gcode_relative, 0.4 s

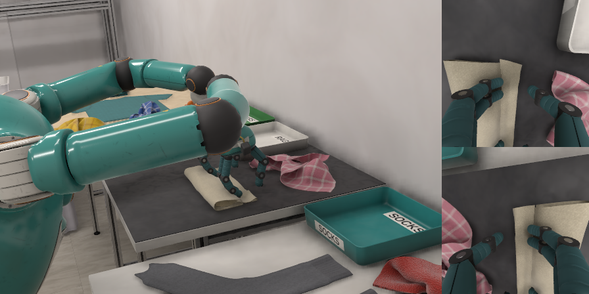R 564 -65 25, 18 0 -98, -98 2 -18, 39, tips 0 -29 145, 12 28 147, -12 27 147. L 566 89 25, 17 0 -98, 98 -2 17, 40, tips 0 29 145, 12 -28 147, -12 -28 147. Base. Camera 114 -1171 498, 32 90 -30, 93 -36 -8

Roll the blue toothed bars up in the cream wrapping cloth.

T1 G91 G1 X0.4 Y0.0 Z2.8 A0.1 B-2.0 C0.0 S40.0
T2 G91 G1 X0.0 Y0.3 Z2.8 A0.1 B-2.0 C0.0 S40.2
